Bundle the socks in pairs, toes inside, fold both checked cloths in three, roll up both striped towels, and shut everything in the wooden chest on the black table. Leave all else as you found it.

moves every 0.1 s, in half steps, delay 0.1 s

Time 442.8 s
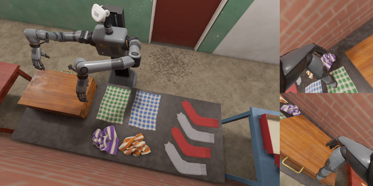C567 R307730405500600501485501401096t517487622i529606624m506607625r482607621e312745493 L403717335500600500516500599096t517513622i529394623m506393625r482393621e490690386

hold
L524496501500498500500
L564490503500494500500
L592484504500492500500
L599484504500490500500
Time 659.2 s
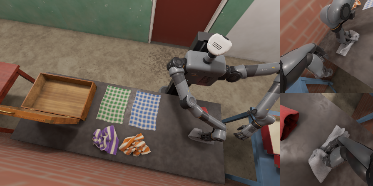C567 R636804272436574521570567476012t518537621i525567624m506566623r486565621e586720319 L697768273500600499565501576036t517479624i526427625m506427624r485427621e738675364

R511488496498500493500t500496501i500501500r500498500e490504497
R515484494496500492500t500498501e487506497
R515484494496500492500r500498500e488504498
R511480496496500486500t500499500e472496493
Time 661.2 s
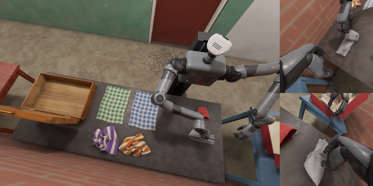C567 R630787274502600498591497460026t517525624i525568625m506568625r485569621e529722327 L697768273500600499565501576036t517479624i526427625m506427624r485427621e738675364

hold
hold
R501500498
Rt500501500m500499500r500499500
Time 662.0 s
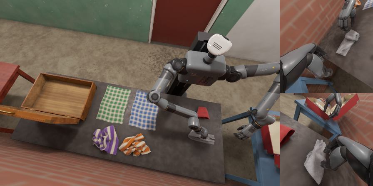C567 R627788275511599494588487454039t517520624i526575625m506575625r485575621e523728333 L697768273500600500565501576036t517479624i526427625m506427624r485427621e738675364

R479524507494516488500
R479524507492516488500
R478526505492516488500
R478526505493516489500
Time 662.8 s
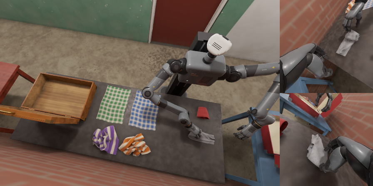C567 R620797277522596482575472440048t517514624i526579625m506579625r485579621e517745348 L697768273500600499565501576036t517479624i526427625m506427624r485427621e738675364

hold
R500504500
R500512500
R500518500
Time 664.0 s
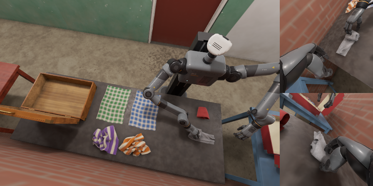C567 R620806277522596482575472440048t517514624i526579625m506579625r485579621e520750349 L697768273500600499565501576036t517479624i526427625m506427624r485427621e738675364

hold
hold
R500506500t500501500i500499500m500499500r500499500
R501506498498500496500t500506500i499494500m500494500r500495500
R502506497497500495500
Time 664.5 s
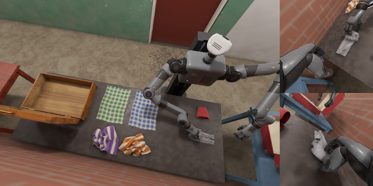C567 R620806277522596482575472440047t517515624i526578625m506578625r485578621e520751350 L697768273500600499565501576036t517479624i526427625m506427624r485427621e738675364

R504506495495500493500i499494500m500494500r501494500
R504504495493500492500t500504500i499494500m500494500r501494500
R504504495493500492500t500504500i499494500m500494500r501494500
R502504497493502489500t500504500i499493500m500494500r501494500
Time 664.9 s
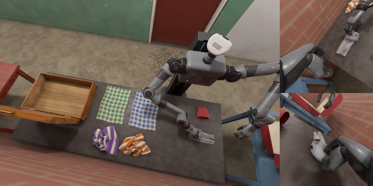C567 R621806276527594479574466442033t517521624i526571625m506570625r485571621e521754352 L697768273500600499565501576036t517479624i526427625m506427624r485427621e738675364

R502504497492502488500t500504500i499493500m500494500r501494500
R502504497490500490500t500504500i499493500m500494500r501494499
R504504495492500491500t500504500i499493499m500494499r501494499
R504504495495500493500t500504500i499493499m500494499r501494500
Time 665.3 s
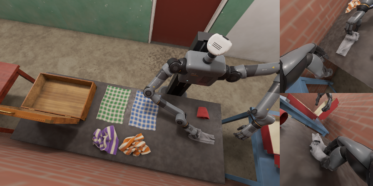C567 R622807275533590473571457444020t517526624i525563625m506563625r486563621e522759357 L697768273500600499565501576036t517479624i526427625m506427624r485427621e738675364

R504504495t500504500i499493499m500494499
R504502495t500504500m500495500r500495500
R504502495t500505500i499495500m500495500r501494500
Rt500505500i499495500m500495500
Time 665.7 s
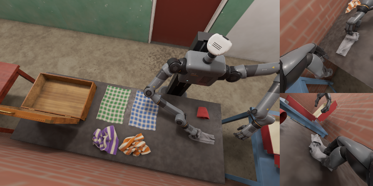C567 R623807274535589472570455444011t517530624i524557625m506557625r487557621e523759357 L697768273500600499565501576036t517479624i526427625m506427624r485427621e738675364

Rt500506500i499494500m500495500r500495500
R501502498t500503500i499492499m500494500r501494500
R501502498t500502499i499492498m500493499r501494500
Rt501512497i499492497m500496497
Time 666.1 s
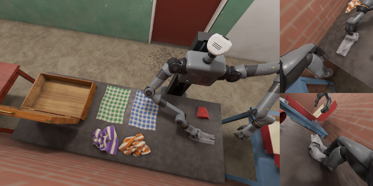C567 R623807274535589472570455444007t516530625i524553626m506554626r487551621e523760357 L697768273500600499565501576036t517479624i526427625m506427624r485427621e738675364

Rt503529490i499484493m500492495
Rt506543481i498476489m500488493
Rt507546476i498473486m500486492
hold
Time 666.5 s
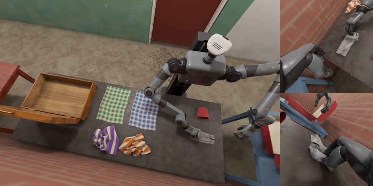C567 R624807274535589472570455444004t516533624i524552625m506554626r487548622e523760357 L697768273500600499565501576036t517479624i526427625m506427624r485427621e738675364

Ri498473486m500485492
Rm500484492
hold
Rt507545476
hold
Ri498472485
Rm500483491
Re505510509
R500502500502500501500
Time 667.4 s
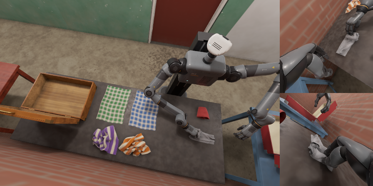C567 R624806274535589472570455445003t516533624i524552625m506554626r487549622e524760357 L697768273500600499565501576036t517479624i526427625m506427624r485427621e738675364

R502500501505498507500
R503494500507494511500e492472468
R504492498510492513500
R504488498512492514500
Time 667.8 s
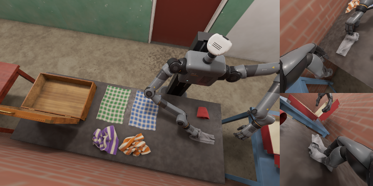C567 R624805274531592477574462445003t516533624i524552625m506554626r487549622e523756352 L697768273500600499565501576036t517479624i526427625m506427624r485427621e738675364

R508484499512490517500
R511480499515488520500
R515478497515486522500
R517476495516486525500
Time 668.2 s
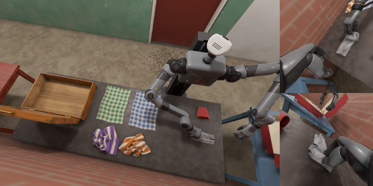C567 R625802273519598488583478448003t516533624i524552625m506553626r487549622e524742339 L697768273500600499565501576036t517479624i526427625m506427624r485427621e738675364

R521478496516486525500
R521480496514486524500
R522482495514486524500
R524484496513486526500
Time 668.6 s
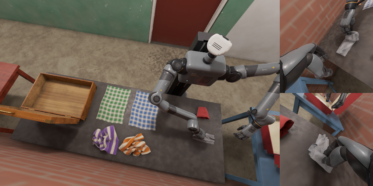C567 R629798272501600500589499455003t516533624i524551625m506553626r487549622e532728327 L697768273500600499565501576036t517479624i526427625m506427624r485427621e738675364

R527486496511486524500
R527488496511486524500
R525490494510486526500
R525494494510486526500
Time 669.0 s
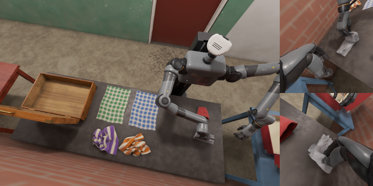C567 R634795271482598507592519465003t516533624i524551625m506552626r487549622e545722320 L697768273500600499565501576036t517479624i526427625m506427624r485427621e738675364

R525498494507486526500
R525500497507486526500
R522504497507488526500
R521506496507488526500
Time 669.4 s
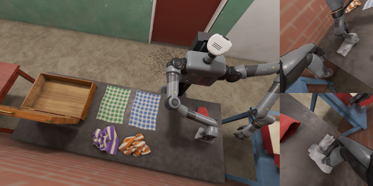C567 R638795270463592510589539476003t516533624i524551625m506552626r487549622e562719316 L697768273500600499565501576036t517479624i526427625m506427624r485427621e738675364

R520510498507486526500
R517512498504486527500
R516514500504486527500
R513518500503486528500
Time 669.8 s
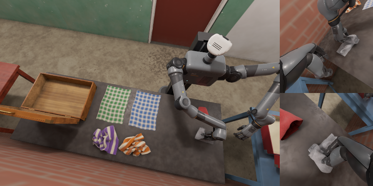C567 R641797269444583509582556487003t516533624i524551625m506552626r487549622e580720318 L697768273500600499565501576036t517479624i526427625m506427624r485427621e738675364

R510520500503486528500
R507520501503488522500
R510514500500490510500
R513508500498490499500
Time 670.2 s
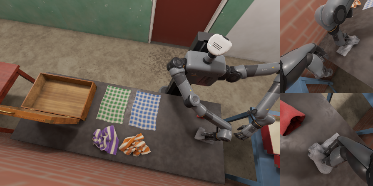C567 R643800269432573505573568495003t516533624i524551625m506552626r487549622e596723323 L697768273500600499565501576036t517479624i526427625m506427624r485427621e738675364

R514508498499494489500
R511510499498498486500
hold
R503502500
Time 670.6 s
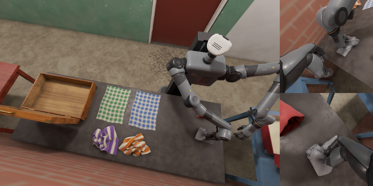C567 R645802269437578503578563496003t516533624i524551625m506552626r487549622e594724323 L697768273500600499565501576036t517479624i526427625m506427624r485427621e738675364

hold
hold
hold
hold
R501496498
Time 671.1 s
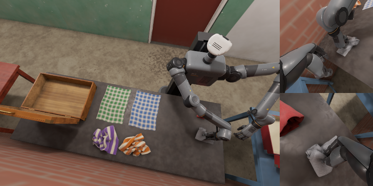C567 R645802269437578503578563496003t516533624i524551625m506552626r487549622e594724323 L697768273500600499565501576036t517479624i526427625m506427624r485427621e738675364

R507494498501500498500
R508492499500500497500
R508494499500500497500
R507498498501500496500
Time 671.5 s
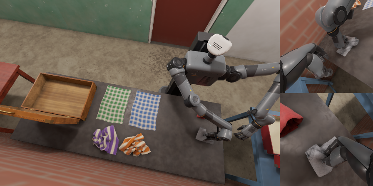C567 R647801268438579503579562496003t516533624i524551625m506552626r487549622e595723323 L697768273500600499565501576036t517479624i526427625m506427624r485427621e738675364

R508504496501500493500
R508506496501500493500
R508506496499500494500
hold
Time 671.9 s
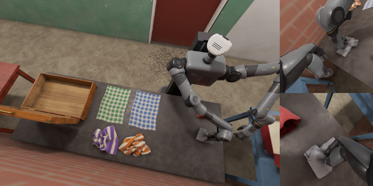C567 R649802268442581503581558496003t516533624i524551625m506552626r487549622e596724324 L697768273500600499565501576036t517479624i526427625m506427624r485427621e738675364

hold
R500500500
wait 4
Rt506545477r500499499
Rt505537483i498480490m500490494r500503500
Rt502516494i500500499m500503498r499508500
Rt501496499i501513500m500513500r498517500
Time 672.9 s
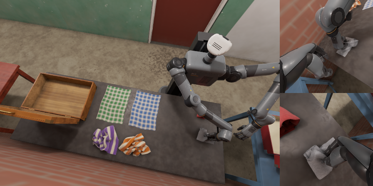C567 R649802267442582503581558496003t516533624i524552625m506553626r487550622e596725324 L697768273500600499565501576036t517479624i526427625m506427624r485427621e738675364

Rt500492499i502517500m500514499r499513499
Rt500489500i502517499m500514499
Rt500492500i501509499m500507499r499506499
Rt500497500i500501499m500502500
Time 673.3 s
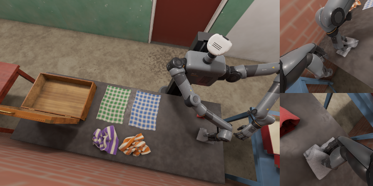C567 R649802267442582503581558496027t517526623i526569625m506568624r486564621e596725324 L697768273500600499565501576036t517479624i526427625m506427624r485427621e738675364

Rt500500501r500503500
Rt500502500i500501500m500501500
Rt500506499i500499500m500501500r500497500
Rt501510498i500497500m500499500
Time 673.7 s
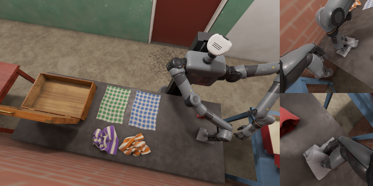C567 R649802267442582503581558496027t517526623i526570624m506570624r486568621e596725324 L697768273500600499565501576036t517479624i526427625m506427624r485427621e738675364

Rt501511497i500495499m500497499
Rt501509498
Rt500504500r500499500
Rt500499501i500501500
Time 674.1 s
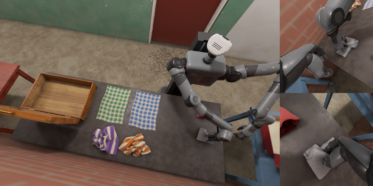C567 R649802267442582503581558496013t518537621i525565623m506567623r486565620e596725324 L697768273500600499565501576036t517479624i526427625m506427624r485427621e738675364

R501498498500500497500t499497502m500500501r500498500
R507492498499500492500t499497501i500501501
R510486497499500489500t500497501i500501501
R511484499500500487500m500499500r500498500
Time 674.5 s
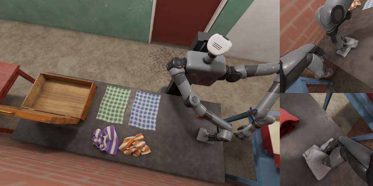C567 R651801267446584502584554496017t517533623i525567624m506567624r486563620e593724322 L697768273500600499565501576036t517479624i526427625m506427624r485427621e738675364

R508482499500500487500t500499500
R506478499499500482500t500494500r500504500
R501474498497500478500t499493500i500501500m500501500r499506500e441484478
R497472500499500476500e439482480
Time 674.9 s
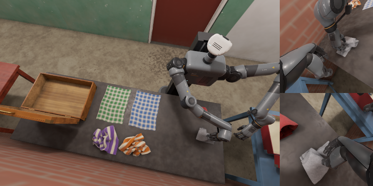C567 R653797267458591502590542495022t517529623i525567624m506567624r486565620e584722319 L697768273500600499565501576036t517479624i526427625m506427624r485427621e738675364

R497472500499500476500
R498474499499500476500
R493476499499502476500
R480480502499506476500
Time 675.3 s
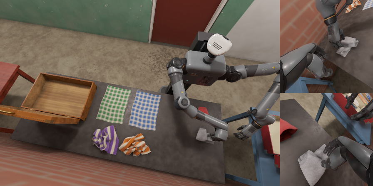C567 R652791267474597501596526495026t516526623i525568625m506568624r486568621e571720317 L697768273500600500565501576036t517479624i526427625m506427624r485427621e738675364

R469482504499508476500
R466484504497508478500
R466484504497510478500
R466482504497510478500
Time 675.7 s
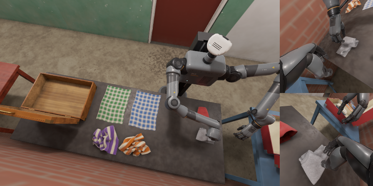C567 R646788268491600500599509488026t516526623i525568625m506568624r486568621e554723318 L697768273500600499565501576036t517479624i526427625m506427624r485427621e738675364

R466484504497508478500e431508519
R467486507499508476500e434508522
R473488504499508482500
R486492502500504490500
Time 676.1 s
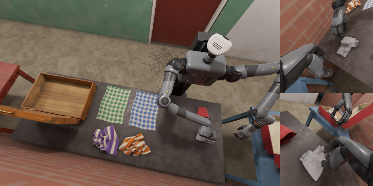C567 R640785269507600498598492482026t516526623i525568625m506568624r486568621e541724322 L697768273500600500565501576036t517479624i526427625m506427624r485427621e738675364

R497498500
hold
hold
hold
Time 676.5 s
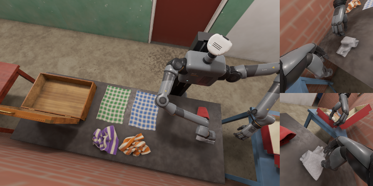C567 R640785269509600498598491482026t516526623i525568625m506568624r486568621e540725322 L697768273500600499565501576036t517479624i526427625m506427624r485427621e738675364

R492510504499506494500t500497500i500503500m500503500r500503500
R487522507497512488500t500492500i501508500m500509500r499508500
R485528509494514485500t500489500i501511500m500511500r499511500
R485526509494514485500m500509500
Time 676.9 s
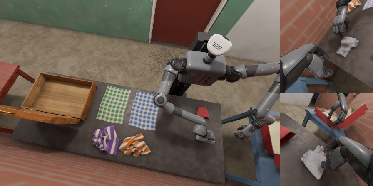C567 R638788270516599495596484475039t516519623i526575625m506575624r485575621e535728325 L697768273500600500565501576036t517479624i526427625m506427624r485427621e738675364

R485526509495514483500
R485526509495514483500
R485526509495514483500
R486526512496514486500
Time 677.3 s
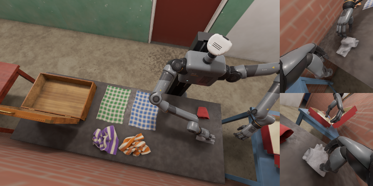C567 R636794272526596490590472466049t516515623i526579625m506580624r484579621e529736332 L697768273500600500565501576036t517479624i526427625m506427624r485427621e738675364

R491516508496508492500
R498506503498502496500
hold
hold
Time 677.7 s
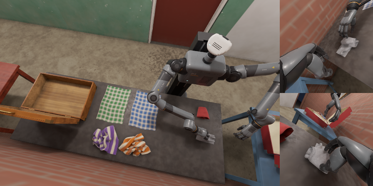C567 R635796273530595488587468464049t516514623i526579625m506580624r484579621e527741336 L697768273500600499565501576036t517479624i526427625m506427624r485427621e738675364

R500506500
R498512499
R500516500
R500516500
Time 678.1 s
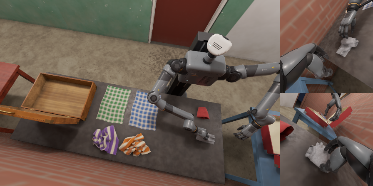C567 R634798273530595488587468464049t516514623i526579625m506580624r484579621e527741336 L697768273500600499565501576036t517479624i526427625m506427624r485427621e738675364

R500518500
R500516500
R500516500
R500516500
